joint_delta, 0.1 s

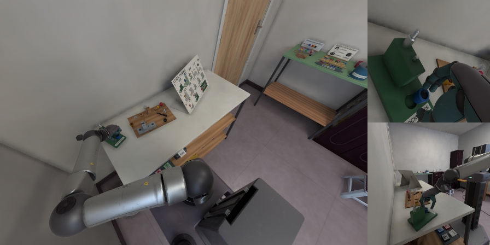R joints -66 86 -71 83 55 36 38, 629 156 56, 3 -9 -100, 80 -60 8, 36, tips 15 22 125, 24 71 125, 7 75 127, -10 40 66, -22 39 60. Torso joints 727. Base. Camera -1 109 804, 46 -39 -80, -65 -76 0

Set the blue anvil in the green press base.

R539477510483510527504505t500497500i500503500m500499499r500500500l500500500 B500500500
